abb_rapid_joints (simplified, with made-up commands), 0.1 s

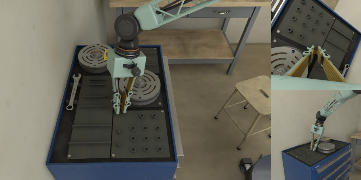R joints 11 55 66 20 55 -132, 1042 -98 31, 13 26 -96, 92 32 21, 16. Torso joints 163. Camera 991 469 763, -1 -67 -74, -100 1 0
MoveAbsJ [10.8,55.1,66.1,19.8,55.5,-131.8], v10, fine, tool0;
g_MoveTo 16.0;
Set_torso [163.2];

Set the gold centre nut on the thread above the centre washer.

MoveAbsJ [10.9,54.2,65.3,19.4,57.2,-131.1], v150, fine, tool0;
g_MoveTo 7.8;
